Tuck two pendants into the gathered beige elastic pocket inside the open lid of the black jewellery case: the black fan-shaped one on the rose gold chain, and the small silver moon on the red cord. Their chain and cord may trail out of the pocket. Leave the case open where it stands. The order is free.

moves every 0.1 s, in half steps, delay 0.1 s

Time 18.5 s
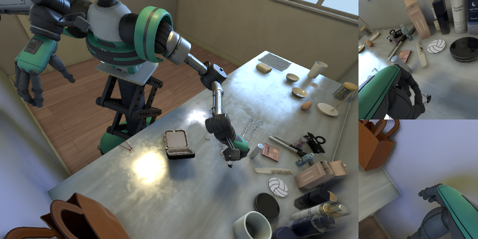C549 R419585340500600501465500406096t515488623i521606624m504606625r487607622l472604602e348553392 L567642324504599487402502483000t518461606i519450607m506456567r490459560l478460555e549607410

R499498502 L494454519503528497500
L494448521503532497500
L494446521503534497500
L495444522504536495500
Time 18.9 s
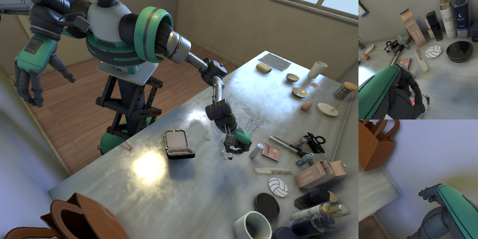C549 R419584340500600501465500406096t515488623i521606624m504606625r487607622l472604602e348553392 L566633327504599488400504502000t518461606i519450607m506456567r490459560l478460555e550606417

L494444521504536495500e500492532
L491448516503536497500e501492530
L491450511503534497500
L493450508501534496500
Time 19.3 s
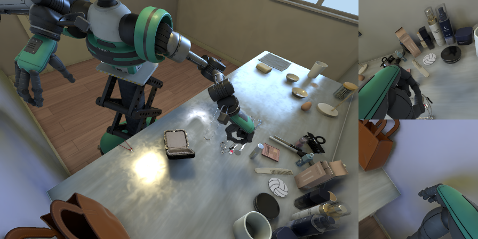C549 R419584340500600501465500406096t515488623i521606624m504606625r487607622l472604602e348553392 L565622332504599489404506528000t518461606i519450607m506456567r490459560l478460555e550605424

L491450505501536496500
L490452503501536496500
L490454503501536498500
L490454503501536498500
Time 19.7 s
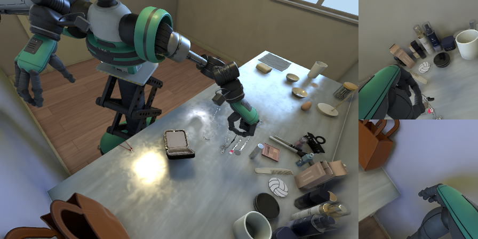C549 R419585340500600501465500406096t515488623i521606624m504606625r487607622l472604602e348553392 L563612333504599490415508551000t518461606i519450607m506456567r490459560l478460555e550605426

L489454500500536496500e504492501
L487458495500534496500
L485462490500534496500
L485464483500536496500
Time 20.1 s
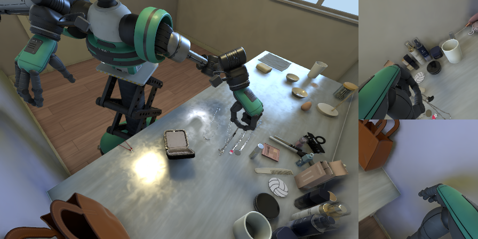C549 R419585340500600501465500406096t515488623i521606624m504606625r487607622l472604602e348553392 L560602333504599490431510572000t518461606i519450607m506456567r490459560l478460555e550604426

L485468479500536496500
L483470478500536496500
L483470478498534495500
L482472480497532497500
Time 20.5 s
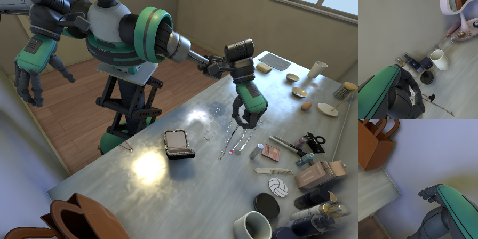C549 R419584340500600500465500406096t515488623i521606624m504606625r487607622l472604602e348553392 L557595329504599488452512587000t518461606i519450607m506456567r490459560l478460555e552602422

L484474481499530497500
L489480485499524497500
L493486491499516497500
L497492497500508500500
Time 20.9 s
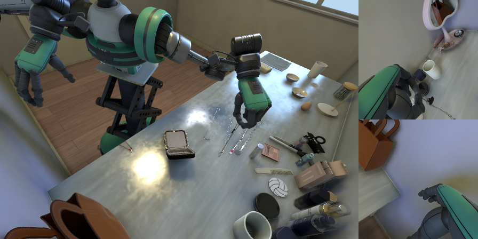C549 R419584340500600500465500406096t515488623i521606624m504606625r487607622l472604602e348553392 L554590324504599487472514595000t518461606i519450607m506456567r490459560l478460555e553600418

hold
L500500500500500500500
hold
hold
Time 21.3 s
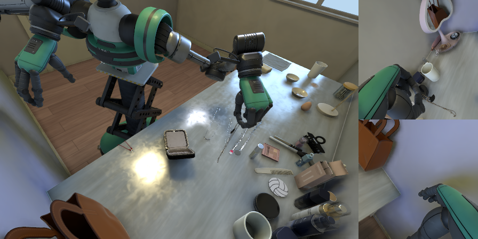C549 R419585340500600500465500406096t515488623i521606624m504606625r487607622l472604602e348553392 L553589324504599486476514596000t518461606i519450607m506456567r490459560l478460555e553600417

hold
hold
hold
hold
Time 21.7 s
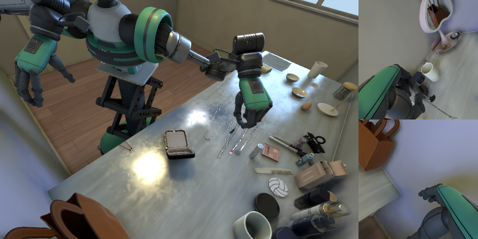C549 R419585340500600500465500406096t515488623i521606624m504606625r487607622l472604602e348553392 L553589324504599486476514596000t518461606i519450607m506456567r490459560l478460555e553600417

hold
hold
hold
hold
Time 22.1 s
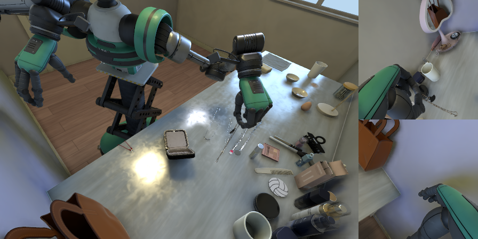C549 R419585340500600500465500406096t515488623i521606624m504606625r487607622l472604602e348553392 L553589324504599486476514596000t518461606i519450607m506456567r490459560l478460555e553600417

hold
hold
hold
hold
